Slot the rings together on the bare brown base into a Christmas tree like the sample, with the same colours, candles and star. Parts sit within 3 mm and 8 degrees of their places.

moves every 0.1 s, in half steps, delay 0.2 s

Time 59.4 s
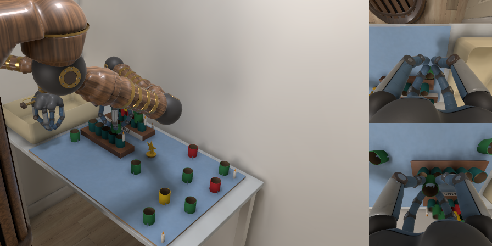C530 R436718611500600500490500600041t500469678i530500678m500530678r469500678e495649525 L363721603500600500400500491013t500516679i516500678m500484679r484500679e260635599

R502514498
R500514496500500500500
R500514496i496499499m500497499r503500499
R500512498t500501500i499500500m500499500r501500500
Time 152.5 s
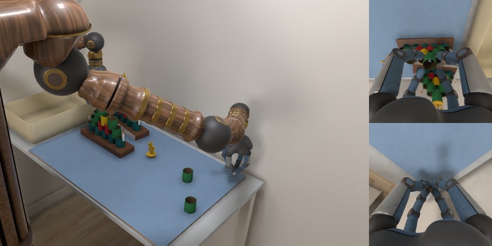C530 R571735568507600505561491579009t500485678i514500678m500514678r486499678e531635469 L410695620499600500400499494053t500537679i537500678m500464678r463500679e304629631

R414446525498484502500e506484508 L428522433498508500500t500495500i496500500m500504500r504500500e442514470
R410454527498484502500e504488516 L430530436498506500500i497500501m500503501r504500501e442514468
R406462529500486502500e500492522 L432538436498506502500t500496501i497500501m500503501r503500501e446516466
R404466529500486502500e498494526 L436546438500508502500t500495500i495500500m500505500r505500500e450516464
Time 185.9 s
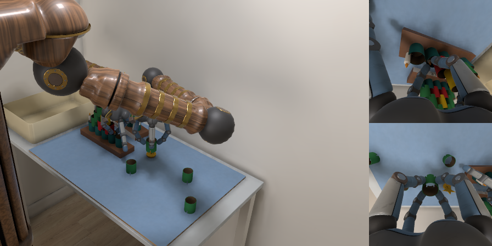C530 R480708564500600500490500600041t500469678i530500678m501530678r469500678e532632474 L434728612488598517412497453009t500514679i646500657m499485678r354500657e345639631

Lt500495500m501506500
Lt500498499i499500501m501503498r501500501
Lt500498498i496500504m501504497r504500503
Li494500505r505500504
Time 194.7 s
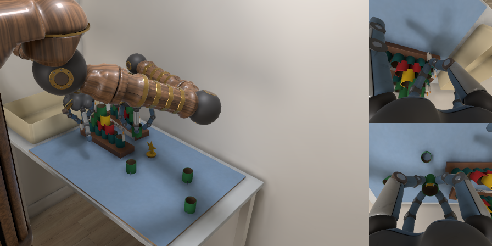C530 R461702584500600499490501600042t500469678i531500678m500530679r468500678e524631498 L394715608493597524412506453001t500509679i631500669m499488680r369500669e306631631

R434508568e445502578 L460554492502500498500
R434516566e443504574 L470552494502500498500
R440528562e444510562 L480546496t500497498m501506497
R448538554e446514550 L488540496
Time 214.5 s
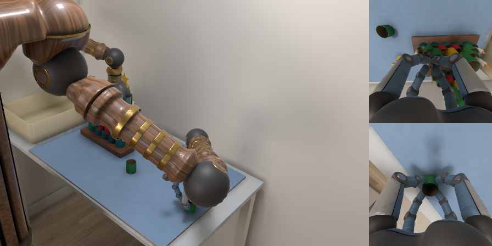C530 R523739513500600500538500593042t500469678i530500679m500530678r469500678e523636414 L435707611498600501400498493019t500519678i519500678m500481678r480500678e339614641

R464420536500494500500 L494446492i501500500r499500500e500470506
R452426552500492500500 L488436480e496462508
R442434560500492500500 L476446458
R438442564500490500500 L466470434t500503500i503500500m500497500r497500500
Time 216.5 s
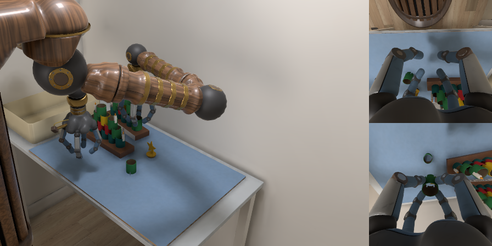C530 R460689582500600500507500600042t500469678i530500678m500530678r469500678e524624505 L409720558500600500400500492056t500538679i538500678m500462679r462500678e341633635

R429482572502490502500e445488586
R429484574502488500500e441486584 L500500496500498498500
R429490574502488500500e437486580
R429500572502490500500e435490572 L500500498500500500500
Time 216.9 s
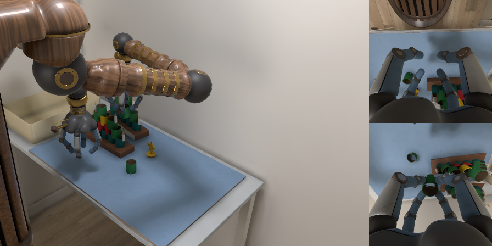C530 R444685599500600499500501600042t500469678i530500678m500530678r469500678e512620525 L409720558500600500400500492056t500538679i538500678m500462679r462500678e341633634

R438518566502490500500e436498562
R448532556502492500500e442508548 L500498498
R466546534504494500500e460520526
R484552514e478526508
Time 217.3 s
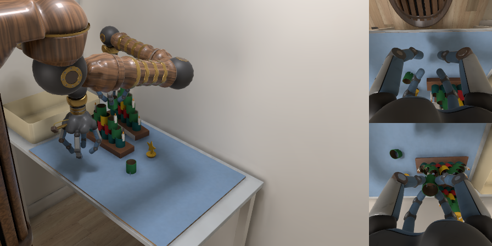C530 R431686613500600499493501600042t500469678i530500678m500530678r469500678e501619537 L409720558500600500400500492056t500538679i538500678m500462679r462500678e341633634

R498542502e492522498
R502524498
R502510496
hold
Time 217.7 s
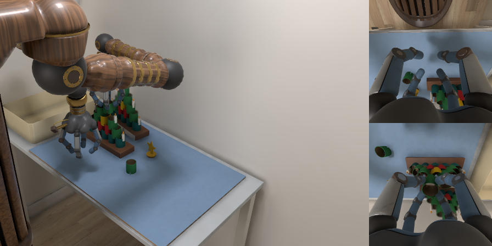C530 R426697619500600500490500600042t500469678i530500678m500530678r469500678e494623540 L409720558500600500400500492056t500538679i538500678m500462679r462500678e341633634

Rt500503498i495500498r506501497
hold
hold
hold
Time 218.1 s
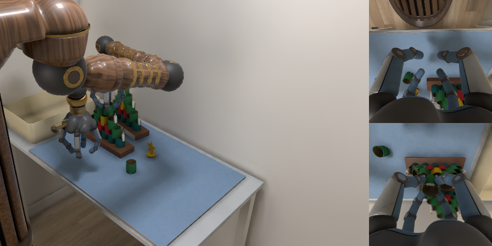C530 R426698619500600500490500600042t500469678i530500678m500530678r469500678e495624540 L409720558500600500400500492056t500538679i538500678m500462679r462500678e341633635

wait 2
R500498496 L502500496
R502498494
L502498496
hold
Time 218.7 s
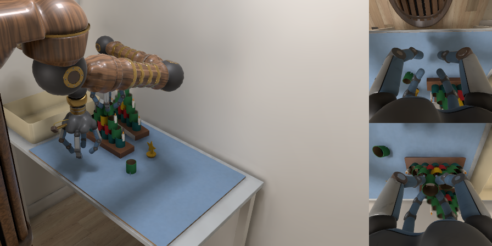C530 R426698619500600500490500600042t500469678i530500678m500530678r470500678e495624540 L409720558500600500400500492056t500538679i538500678m500462679r462500678e341633634

hold
hold
Rm499494497
hold
hold
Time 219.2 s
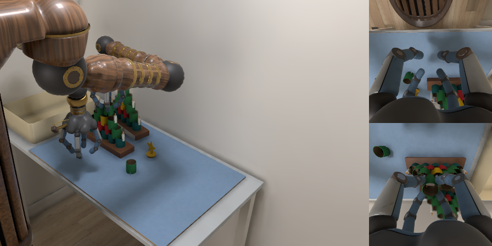C530 R426698618500600500490500600041t500469678i530500678m500530678r470500678e495624540 L409720558500600500400500492056t500538679i538500678m500462679r462500678e341633634

hold
hold
R500508498500502502500
R500516500
R502516498
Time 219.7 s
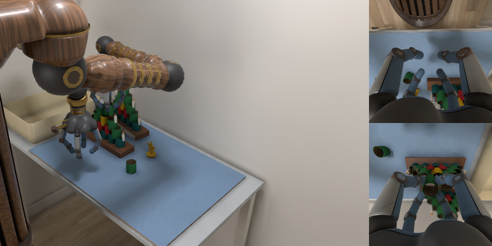C530 R426698618500600500490500600041t500469678i530500678m500530678r470500678e495624540 L409720558500600500400500492056t500538679i538500678m500462679r462500678e341633634

R502514498
R500514496
R500514496t500502499i496500498m500496498r505500498
R500514496t500501500i499500500m500499500r502500500
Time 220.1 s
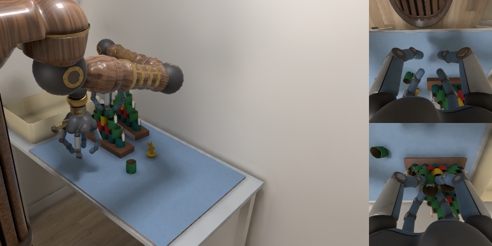C530 R426702619499600500491500600041t500469678i530500678m500530678r470500678e494627539 L409720558500600500400500492056t500538679i538500678m500462679r462500678e341633634

R500512498t500499500i501500500m500501500r499500500
R500508498t500499500i501500500m500501500r499500500 L502494496
Rt500498500i502500500m500502500r498500500 L504490498
R500500496t500497500i502500500m500503500r497500500 L512488500
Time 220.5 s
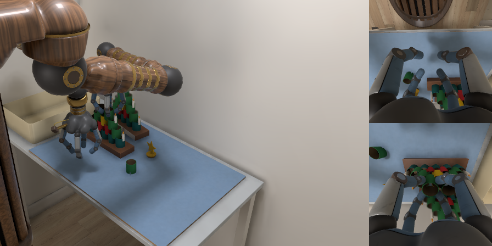C530 R426705619499600500491500600044t500468678i531500678m500531678r468500678e494628539 L409720558500600500400500492056t500538679i538500678m500462679r462500678e342633634

R500498496i502500500 L524490502
R500486498i504500500m500502500r498500500 L540494506
R502470498t500498500i504500500m500503500r498500500e504482504 L552500508
R510450496t500498501m500503501r498500501e512470504 L558506510
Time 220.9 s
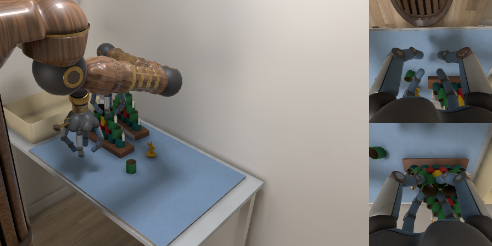C530 R426706618499600500491500600049t500465678i533500678m500534678r466500678e494628539 L412718559500600500400500492056t500538679i538500678m500462679r462500678e344633635

R524438492500502500500 L562510512
R550448486 L564512512e542500494
R574468483498504500500t500502500i498500500m500498500r501500500 L564512510
R590492479498506500500t500503499i497500499m500496499r504500499 L566514510
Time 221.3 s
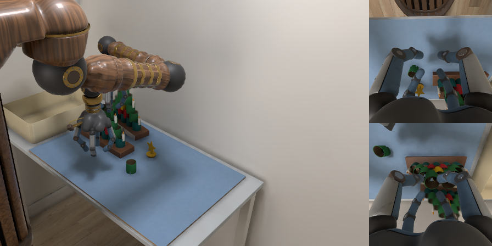C530 R430694618500600501492499600054t500463679i537500678m500537679r464500679e499622537 L426719562500600500400499492056t500538679i538500678m500462679r462500678e355633633

R596510479500506500500t500502500i499500500m500498500r502500500e548502450 L564516512
R598524479500506500500t500501500i499500500r501500500e546506448 L562516512
R596528479t500504499i495500499m500495499r505500498e540510450 L560518510
R594534479500504500500t500504500i497500500m500496500r504500500e534514452 L558518510
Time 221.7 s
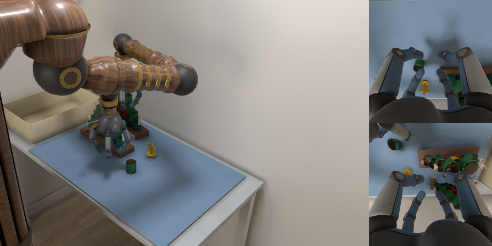C530 R450694614499600500496500600049t500465679i535500678m500534678r466500679e510622526 L441723565499600500400499492056t500538679i538500678m500462679r462500678e364634630

R592536481500506500500t500504501i497500501m500496501r504500501e530514452 L554518512
R592538479500506498500t500503501i497500501m500497501e524518456 L546518510
R590540479500504498500t500505500i496500500m500495500r505500500e522514458 L536518506
R590542481500504498500i495500500m500495500r505500500e518512462 L524518504
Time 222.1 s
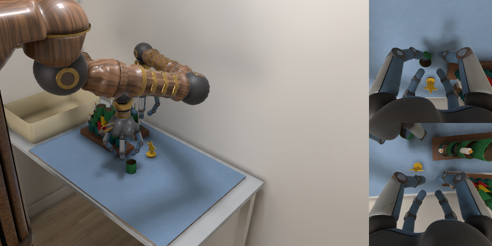C530 R471702610499600500499500600041t500470679i531500679m500530679r470500679e518626515 L453727568499600500400499492056t500538679i538500678m500462679r462500678e372635627

R588544483500506498500t500502499i498500499m500497499r503500499e514516466 L516518502
R582546483t500505498i493500497m500493497r507500497e510518468 L506514500
R578546483500504500500t500503500i496500500m500497500r503500500e508516474 L500508498
R564540486t500501500i499500500m500498500r502500500
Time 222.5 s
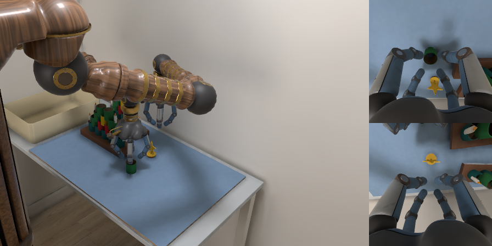C530 R491712606500600500503500600031t500474678i527500678m500525678r475500678e522629506 L459732569500600500400500492056t500538679i538500678m500462679r462500678e375637625

R548536488500504498500t500503499i496500498m500495498r505500498 L498500500
R526528494t500499501i502500501m500501501r499500501
R508518496t500501500i498500500m500498499r502500499
R500508498t500503499i496500499m500496498r504500498
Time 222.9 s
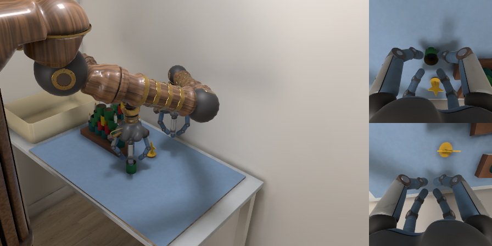C530 R505721603499600499506501600023t500478677i522500677m500520677r479500677e522632502 L459732569500600500400500492056t500538679i538500678m500462679r462500678e375637625

Rt500499500i502500501m500502501r498500501
Rt500501500i499500500m500499500r501500500
Rt500503499i497500499m500496499r504500499
Ri495500498r505500498
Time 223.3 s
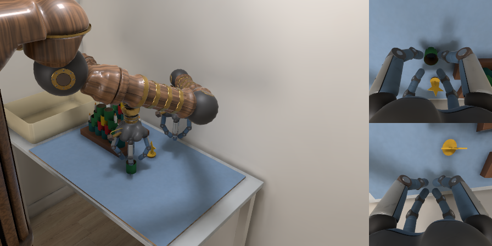C530 R505723603500600500506501600022t500478678i522500677m500520677r480500677e522633502 L459732569500600500400500492056t500538679i538500678m500462679r462500678e375637625

Rt500498502i502500502m500504502r496500502
Rt500496502 L496498500
R496498502
hold
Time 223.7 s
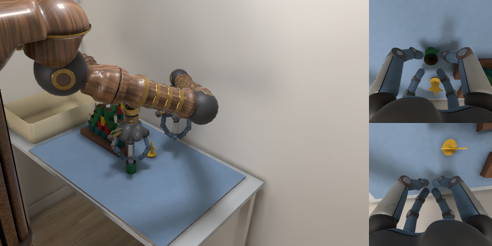C530 R505723603500600500506500600022t500479679i522500678m500521678r479500678e522633502 L459732569500600500400500492056t500538679i538500678m500462679r462500678e375637625

hold
hold
L496510500500502500500
L496522500500504500500
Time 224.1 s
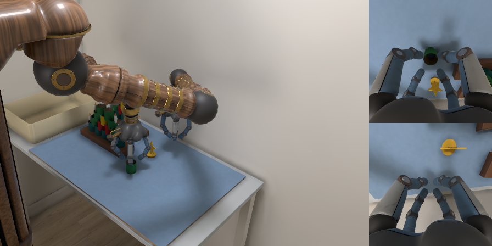C530 R505723603500600500506500600026t500477679i523500679m500522679r477500679e522633502 L459732569500600500400500492056t500538679i538500678m500462679r462500678e374637625

L496528500
L498528500t500497500i498500500m500502500r502500500
L498524498t500495500i496500500m500505500r504500500
L498520498t500495500e504506494
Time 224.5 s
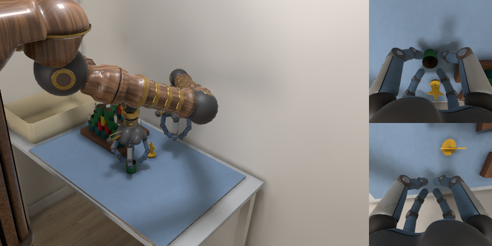C530 R505723603500600500506500600026t500477679i523500679m500522679r477500679e522633502 L458738569500600500400500494055t500537679i538500678m500462679r462500678e374640624

L498514500t500496500i496500500m500505500r504500500
R498498498 L498506500i496500500r504500500
Lt500498499i498500499m500503499r502500499
Lt500495498i494500498m500507497r506500498
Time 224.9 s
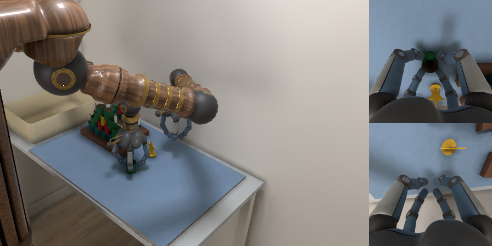C530 R505723603500600500506500600026t500477679i523500679m500522679r477500679e522632502 L458742569500600500400500494044t500532679i533500679m500468679r467500678e374641623

Lm500507497
L498496498r505500498
L498486498i495500498
L498470500
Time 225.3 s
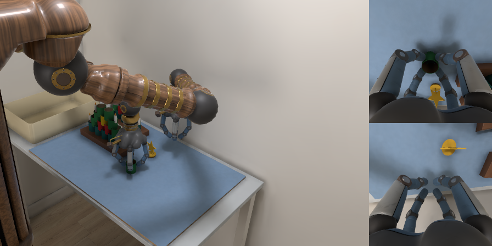C530 R505723603500600500506500600026t500477679i523500679m500522679r477500679e522632502 L458742569500600500400500494041t500530678i532500678m500469678r469500678e374641623

L498446500
L496424502e500462520
L492408508e496452526
R498496498 L488402514e490448528
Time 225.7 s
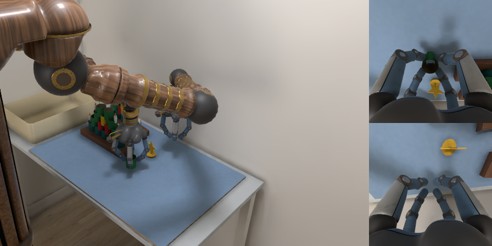C530 R505723603500600500506500600026t500477679i523500679m500522679r477500679e522632502 L458730569500600500400500494041t500530678i531500678m500469678r470500677e374636626

R496490498 L482402524
R494484498 L474408536
R482480498 L464418548
R468478496 L458426558500498500500e444454530
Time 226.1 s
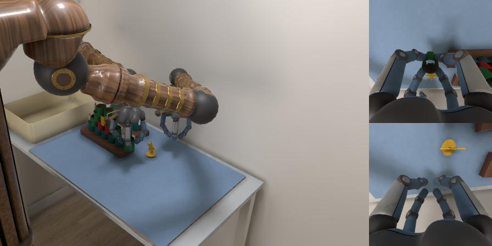C530 R505722603500600500506500600026t500477679i523500679m500522679r477500679e522632502 L454709575501600500400501494041t500530678i531500678m500469678r470500677e369625633

R448482492 L452436566e434452530
R436488490 L448446570500498502500e428458525
R430496490 L445454574e424466519
R430500490 L445460576e420468515
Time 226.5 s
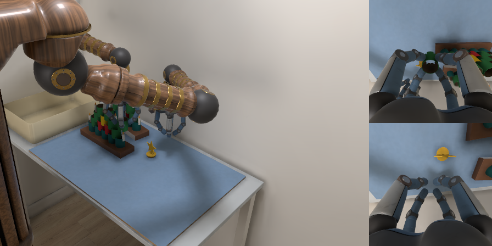C530 R496718602500600500506500600026t500477679i523500679m500522679r477500679e522632502 L446696587501600500400501493041t500530678i531500678m500469678r470500677e358617638

R436506490 L443468578e418470511
R448510492 L443474580500498502500e418474507
R462514494 L445480578e426482501
R476516494 L447486574502498500500e432484498
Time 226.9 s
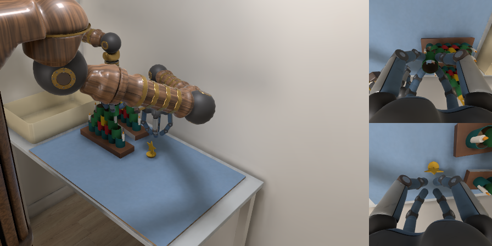C530 R481719600500600500506500600026t500477679i523500679m500522679r477500679e520635504 L432688607500600499400500492041t500530678i531500678m500469678r470500677e334608642

R488516496 L456496560e446490496
R496512496 L466504546e460496496
L480510528
L492512510
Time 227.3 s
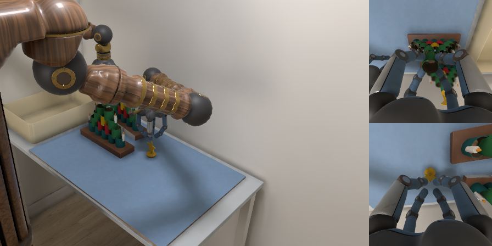C530 R477723600500600499506500600026t500477679i523500679m500522679r477500679e518637505 L422687621501600500400501491041t500530678i531500678m500469678r470500677e320606641

L498508500
hold
R500498498
hold
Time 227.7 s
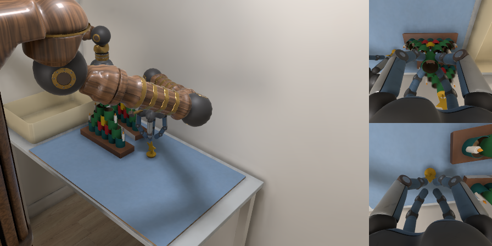C530 R478723600500600500506500600026t500477679i523500679m500522679r477500679e518637505 L421689623500600500400500491041t500530678i531500678m500469678r470500677e319607641

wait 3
R502500496 L502498496
hold
L502498496
R500498496
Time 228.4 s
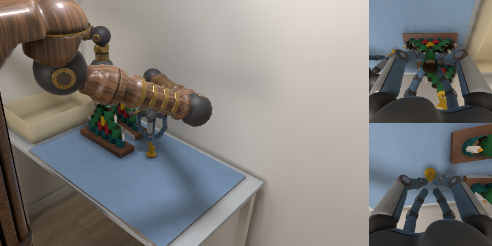C530 R478723600500600499506501600026t500477679i523500679m500522679r477500679e518637505 L421689623500600500400500491041t500530678i531500678m500469678r470500677e319607641

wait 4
Lm501505498
hold
hold
R500510496 L500504498498504502500
R502522496e496506502 L500510500498506502500
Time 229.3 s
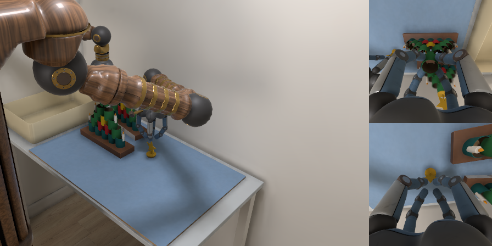C530 R478723600500600499506501600026t500477679i523500679m500522679r477500679e518637505 L421689622500600500400500491041t500530678i531500678m500469678r470500677e319607641

R502532498e492510504 L500516500
R500534498502500500500e490514502 L500516498500502500500
R498536496 L500516496
R500536498t500503500i497500500m500497500r503500500 L500514496t500497499i496500499m500504499r503500499
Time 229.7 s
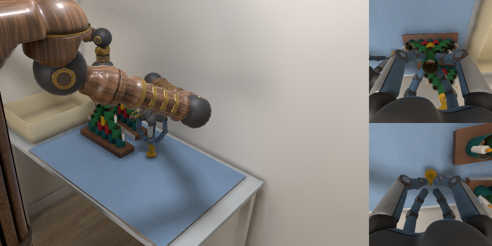C530 R478729600500600499506501600026t500477679i523500679m500522679r477500679e518638505 L421692623499600499400499494041t500530678i531500678m500469678r470500677e320608641

R500530498t500509500i491500500m500492500r508500500 L500512496t500499500i499500500m500501500r501500500
R500522496t500505500i494500500m500495500r505500500 L500510498t500501500i501500500m500499500r499500500
R500512498t500505500i494500500m500494500r506500500 L500508498t500501500i501500500m500499500r499500500
R500504498t500502499i497500498m500498499r503500499 Lt500502500i502500500m500498500r498500500
